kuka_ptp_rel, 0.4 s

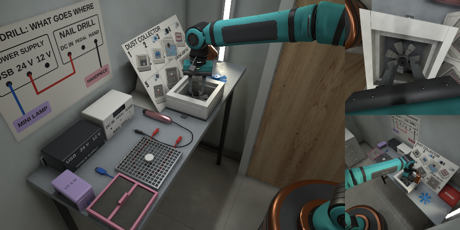R joints 24 8 100 0 72 59, 669 -273 72, 0 0 -100, 99 12 0, 40. Camera 564 585 621, 18 -76 -63, -97 -23 -1

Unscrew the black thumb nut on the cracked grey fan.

PTP_REL {A1 -0.03, A2 0.23, A3 0.69, A4 0.00, A5 -0.92, A6 0.03}
